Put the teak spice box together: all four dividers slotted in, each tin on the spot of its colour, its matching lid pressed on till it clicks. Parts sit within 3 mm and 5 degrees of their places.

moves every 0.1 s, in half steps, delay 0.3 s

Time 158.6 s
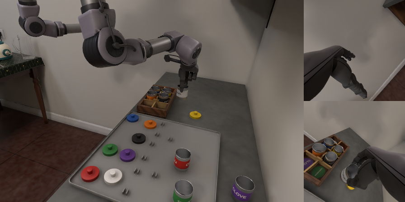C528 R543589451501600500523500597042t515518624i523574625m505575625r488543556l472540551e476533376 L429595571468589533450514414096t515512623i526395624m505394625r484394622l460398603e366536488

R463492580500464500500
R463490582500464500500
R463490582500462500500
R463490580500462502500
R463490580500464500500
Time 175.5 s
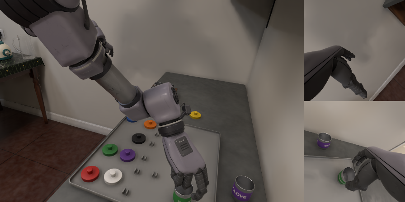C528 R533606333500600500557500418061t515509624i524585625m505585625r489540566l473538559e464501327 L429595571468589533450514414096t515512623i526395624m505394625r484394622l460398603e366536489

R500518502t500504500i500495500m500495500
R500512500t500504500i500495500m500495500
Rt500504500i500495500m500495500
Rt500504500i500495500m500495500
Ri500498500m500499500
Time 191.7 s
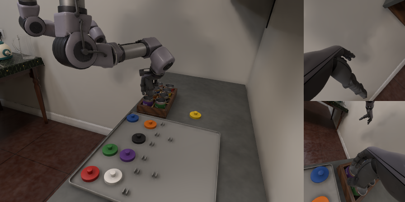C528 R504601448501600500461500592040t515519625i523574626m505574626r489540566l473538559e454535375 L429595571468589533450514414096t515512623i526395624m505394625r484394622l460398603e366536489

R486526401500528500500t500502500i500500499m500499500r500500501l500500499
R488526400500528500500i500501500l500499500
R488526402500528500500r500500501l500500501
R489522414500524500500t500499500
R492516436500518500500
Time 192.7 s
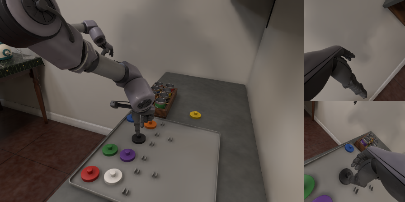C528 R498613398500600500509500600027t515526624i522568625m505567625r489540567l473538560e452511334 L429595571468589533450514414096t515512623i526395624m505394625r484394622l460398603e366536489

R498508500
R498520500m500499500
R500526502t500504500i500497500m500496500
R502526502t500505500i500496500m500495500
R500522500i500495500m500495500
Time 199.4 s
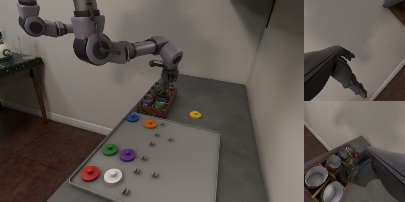C528 R526599467500600501509499600025t515527624i522567625m505567626r489540566l473538559e462538395 L429595571468589533450514414096t515512623i526395624m505394625r484394622l460398603e366536489

R585510458500510500500
R583512459500510500500
R583520459500510500500
R578530462500510500500
R557546473500508500500
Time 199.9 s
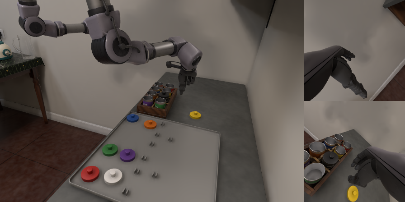C528 R547598456500600500518500598027t515526624i522568625m505568626r489540566l473538559e478535388 L429595571469589533450514414096t515512623i526395624m505394625r484394622l460398603e366536489

R539558481500506498500
R521556491
R507544496
R500526500
hold
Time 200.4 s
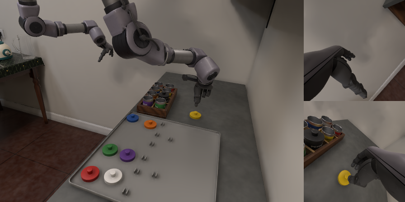C528 R563608448500600500526500597027t515526624i522568625m505568626r489540566l473538559e492530390 L429595571468589533450514414096t515512623i526395624m505394625r484394622l460398603e366536488

hold
hold
R500512500
R500524498t500501500i500498500m500498500
R500528500t500504500i500495500m500494500
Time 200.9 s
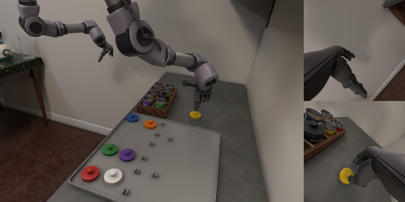C528 R564614448500600500526500597027t515526624i522568625m505568626r489540566l473538559e494530394 L429595571468589533450514414096t515512623i526395624m505394625r484394622l460398603e366536488

R500526500
R500520500t500504500i500495500m500494500
R500514500t500504500i500495500m500494500
R498508500i500495500m500494500
Rt500504500i499495500m500494499
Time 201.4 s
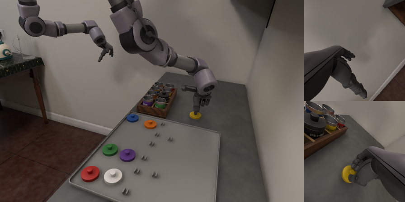C528 R564620448500600500526500597019t515529624i522564625m505562626r489540566l473538559e496529398 L429595571468589533450514414096t515512623i526395624m505394625r484394622l460398603e366536488

Rt500499500m500499499
Rt501510497i500495498m500495497r500500499l500500499
Rt502521492i499491496m500491495r500500497l500500497
Rt503529488i499488494m500487493
R500496500t502523491i499489496m500489495r500500497
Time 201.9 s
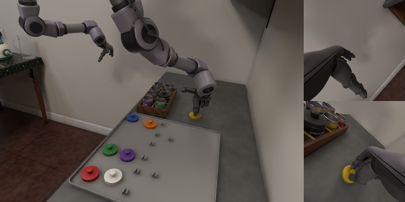C528 R564621448501600500526500597012t515530625i521558626m505557626r489540566l473538559e497528399 L429595571468589533450514414096t515512623i526395624m505394625r484394622l460398603e366536488

R498470502r500500497l500500498
R495438507t503522492i499488496l500500498
R480420521i499487495m500488494r500500497l500500498
R463416537t503525490i499486494m500487494l500501498
R445434556r500501497l500501498
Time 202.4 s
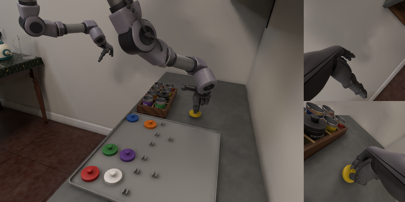C528 R563617448501600500526500597009t515534623i521558625m505556625r489540561l473538556e495529397 L429595571468589533450514414096t515512623i526395624m505394625r484394622l460398603e366536489

R432456571500500502500t503526490r500501497l500501498
R425478578l500501498
R425488578
R425490576r500501499l500501499
R427490576
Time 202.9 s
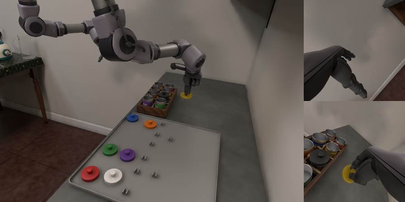C528 R550600462500600500526500597008t515534624i521558625m505556625r488541557l473539553e482534393 L429595571468589533450514414096t515512623i526395624m505394625r484394622l460398603e366536489

R440494563
R457496545
R478496521
R493498506
R500500500
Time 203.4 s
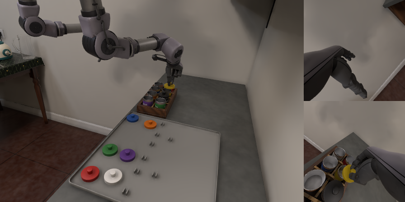C528 R531597481500600500526500597008t515534624i521558625m505556625r488542556l472540551e465537409 L429595571468589533450514414096t515512623i526395624m505394625r484394622l460398603e366536488

hold
R500504500
R502518500
R504532499
R502532500
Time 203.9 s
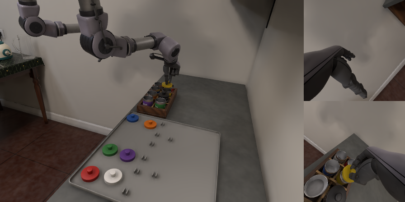C528 R529597483500600500526500597008t515534624i521558625m505556625r488542556l472540551e462537411 L429595571468589533450514414096t515512623i526395624m505394625r484394622l460398603e366536488

R500524500
R498520500
R497518497
R497516495
R494522493
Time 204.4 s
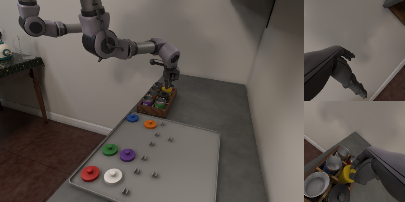C528 R530604483500600500526500597008t515534624i521558625m505556625r488542556l472540551e463536412 L429595571468589533450514414096t515512623i526395624m505394625r484394622l460398603e366536488

R494522491
R494520493
hold
hold
R497510497500500500500
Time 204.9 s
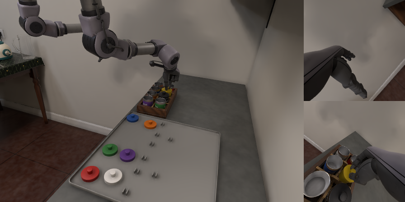C528 R530605483500600501526499597008t515534624i521558625m505555625r488542556l472540551e463536412 L429595571468589533450514414096t515512623i526395624m505394625r484394622l460398603e366536488

R500500500t502520492i499490496m500490495r500501500
Rt501507498i500496499m500497498r500501500
R500500500t500499500i500501500m500501500r500499500
Rr500499500
R500500500
Rt500499500i500501500m500501500
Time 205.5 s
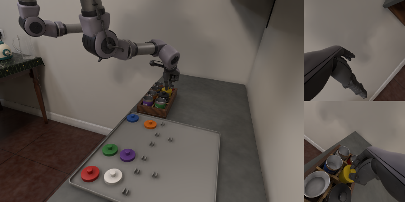C528 R530605483500600501526499597010t516533624i521559625m505556625r488543556l472540551e464537412 L429595571468589533450514414096t515512623i526395624m505394625r484394622l460398603e366536489

Rt500497500i500503500m500503500
Rt500494500i501507500m500509500r500499503l500499502
Rt499494500i501505500m500509500r500499505l500498505
Rt499496500m500506500r500500506l501498506
Rt500499500r500499506l500499505
R500498500r500499505l500500503
R500492500l500500502
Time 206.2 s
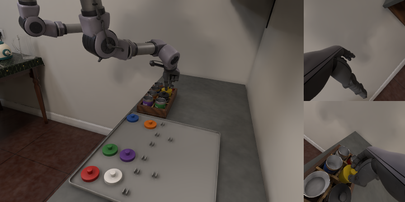C528 R530605483500600501526499597021t516528624i522565625m505563625r488541558l472539552e464536412 L429595571468589533450514414096t515512623i526395624m505394625r484394622l460398603e366536489

R497472495t500501500
R494452483i500502500m500501500r500500501
R484456458
R476474432
R470492412t500499500
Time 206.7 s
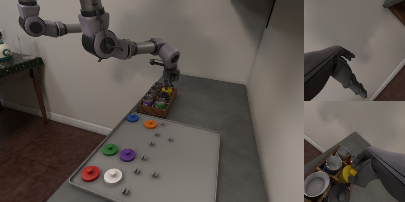C528 R530602482500600501526499597026t515526624i522566625m505567625r489540565l473538559e463537411 L429595571468589533450514414096t515512623i526395624m505394625r484394622l460398603e366536489

R466504403
R465510399
R465510399
R465508401
R465508399
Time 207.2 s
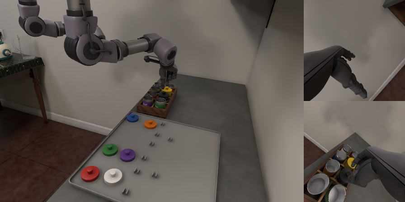C528 R523596463500600501526499597027t515526624i522568625m505568625r489540566l473538559e454538392 L429595571468589533450514414096t515512623i526395624m505394625r484394622l460398603e366536489

R465512401
R466522405498500500500
R473542426
R482558447
R489560470
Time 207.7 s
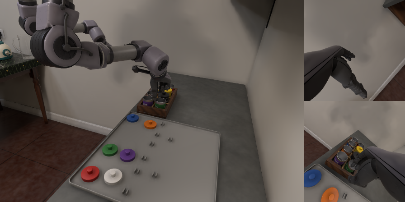C528 R514598439500600501526499597027t515526624i522568625m505568625r489540566l473538559e448530362 L429595571468589533450514414096t515512623i526395624m505394625r484394622l460398603e366536489

R495552487
R500530498
R500508500
hold
hold
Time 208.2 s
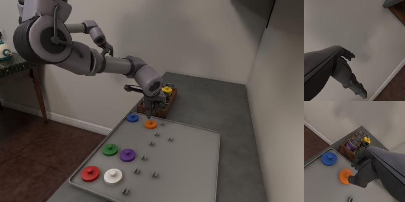C528 R509612423500600500526500597027t515525624i522568625m505568625r489540566l473538559e448527355 L429595571468589533450514414096t515512623i526395624m505394625r484394622l460398603e366536489

R500512500
R502524500t500501500i500499500m500498500
R502526500t500504500i500495500m500495500
R500524500m500495500
R500520500t500504500i500495500m500495500
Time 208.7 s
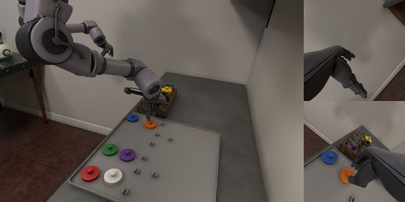C528 R509614423500600500526500597027t515525624i522568625m505568625r489540566l473538559e448527356 L429595571468589533450514414096t515512623i526395624m505394625r484394622l460398603e366536488

R500516500t500503500i500495500m500495500
Rt500503500i500495500m500495500
R498502500500500502500t500503500i500495500m500495500
Rt500504500i500495500m500495500
Rt500501500i500499500m500499500
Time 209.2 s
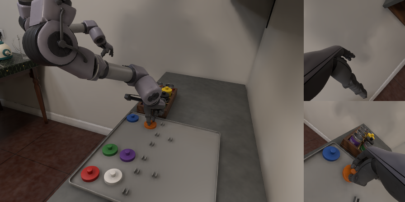C528 R509620423500600500526500597017t515530624i522562625m505562625r489540566l473538559e449529359 L429595571468589533450514414096t515512623i526395624m505394625r484394622l460398603e366536488

Rt501511497i500495498m500496497r500500499l500500499
Rt502522492i499491496m500491495r500500497l500500497
R500496500t503528488i499487494m500487493
R501470504t503526489r500500497
R500440510500498500500t503526489i499486494m500486493r500500497l500500498
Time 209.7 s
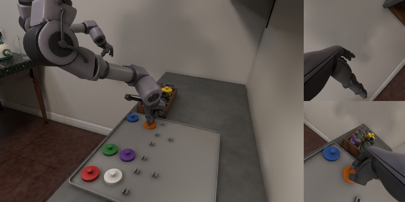C528 R509620423499600500526500597011t515532624i521558625m505557625r489540566l473538559e449529359 L429595571468589533450514414096t515512623i526395624m505394625r484394622l460398603e366536489

R500420529500494500500t503525490l500500498
R502418553500488500500r500500497l500500498
R502436580500484500500l500501498
R502460598500480500500r500501497l500501498
R502478610500478500500
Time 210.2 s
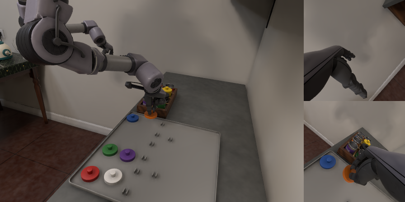C528 R509607427500600500523500597008t515534624i521557625m505557625r489540561l473538555e448527356 L429595571468589533450514414096t515512623i526395624m505394625r484394622l460398603e366536489

R502490610500478500500r500501498l500501498
R502492610500478500500
R503492606500478500500
R503494585500482500500r500501499l500501499
R502496561500488500500
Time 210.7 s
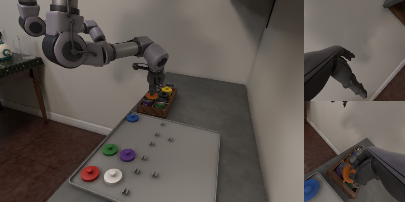C528 R509599452500600500506500600008t515534624i521557625m505557625r488541557l473539552e447536380 L429595571468589533450514414096t515512623i526395624m505394625r484394622l460398603e366536488

R498498529500494500500
R500500508
hold
hold
R500518500
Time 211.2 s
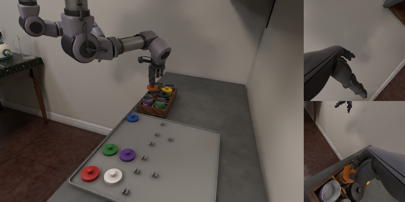C528 R509597472500600500491500600008t515534624i521557625m505557625r488542556l472540551e450538401 L429595572468589533450514414096t515512623i526395624m505394625r484394622l460398603e366536488

R500534500
R502534500
R502524500
R500520498
R497518497
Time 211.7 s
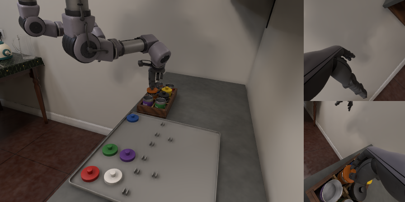C528 R510602472500600500491500600008t515534624i521557625m505557625r488542556l472540551e451538401 L429595571468589533450514414096t515512623i526395624m505394625r484394622l460398603e366536489

R495518495
R494522491
R494522491
hold
hold
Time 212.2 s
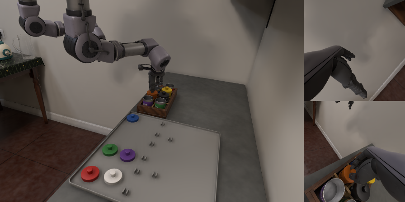C528 R510605472500600500491500600008t515534624i521557625m505556625r488542556l472540551e452538401 L429595571468589533450514414096t515512623i526395624m505394625r484394622l460398603e366536489

R495510497500500500500
R498500500t502520493i499490497m500490496r500501500
R498498500t501507498i500496499m500496499r500501500
Rt500499500i500500499m500500499r500499500
Ri500500499m500500499r500499500
Ri500501500m500501500
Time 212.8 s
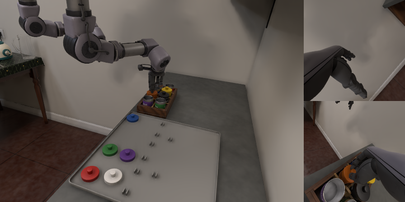C528 R510605472500600500492500600009t515534624i521557625m505557625r488543556l472540551e452538401 L429595571468589533450514414096t515512623i526395624m505394625r484394622l460398603e366536489

Rt500500499i500501500m500501500
Rt500498500i500503500m500503500
Rt500494500i501507500m500508500r500499503l500499502
Rm500508500r500499505l500499504
Rt500497500m500505500r500500506l500499504
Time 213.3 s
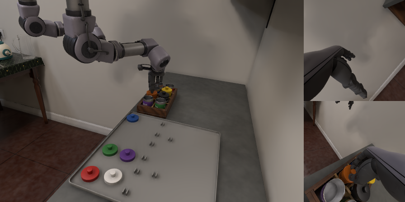C528 R510605472500600500492500600013t515531624i522560625m505559625r488542556l472540551e452538401 L429595571468589533450514414096t515512623i526395624m505394625r484394622l460398603e366536489

Rt500501500m500501500r500499506l500499505
R500498500r500499505l500499504
R500492500l500499504
R496470493
R490452482t500498500i500502500m500502500
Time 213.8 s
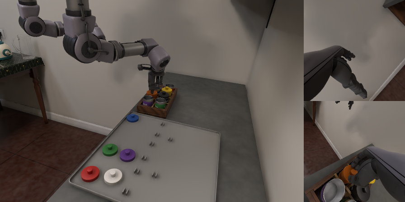C528 R510605472500600500492500600025t515527624i522566625m505567625r489541564l473539556e452538401 L429595571468589533450514414096t515512623i526395624m505394625r484394622l460398603e366536489

R476458456
R462478431m500501500
R450496413
R446508408
R447514403
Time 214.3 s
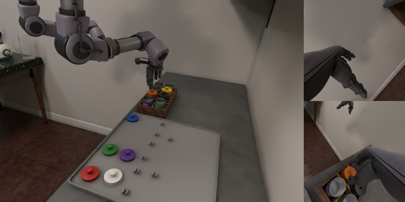C528 R506596465501600501492499600027t515526624i522568625m505568625r489540566l473538559e447537396 L429595572468589533450514414096t515512623i526395624m505394625r484394622l460398603e366536489

R448522405
R458542423
R469560445
R483562469
R491554486
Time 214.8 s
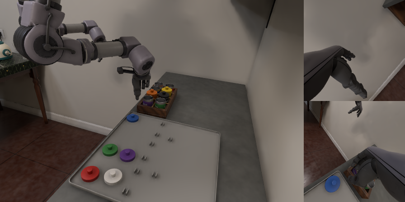C528 R493599442501600500492500600028t515525624i522568625m505568625r489540566l473538559e436531371 L429595571468589533450514414096t515512623i526395624m505394625r484394622l460398603e366536489

R497532497
R500510500
hold
hold
R500512500
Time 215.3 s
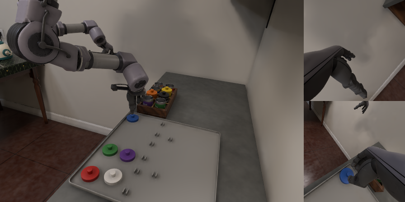C528 R488613434500600501492499600028t515525624i522568625m505568625r489540566l473538559e435529366 L429595571468589533450514414096t515512623i526395624m505394625r484394622l460398603e366536489

R500524500i500499500m500498500
R500528500t500504500i500496500m500495500
R500526500
R500520500i500496500m500495500
R500514500t500503500i500496500m500495500
R500508500i500496500m500495500
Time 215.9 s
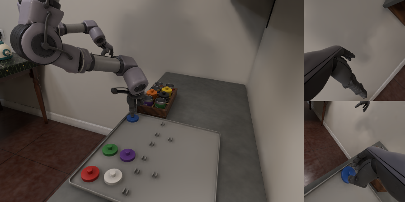C528 R488617434500600500492500600025t515526624i522567625m505566625r489540566l473538559e437530367 L429595571468589533450514414096t515512623i526395624m505394625r484394622l460398603e366536488

Rt500503500i500496500m500495500
R500502500i500496500m500500499
Rt500498500i500496500m500501500
Ri500496500
Rt500499500i500499500
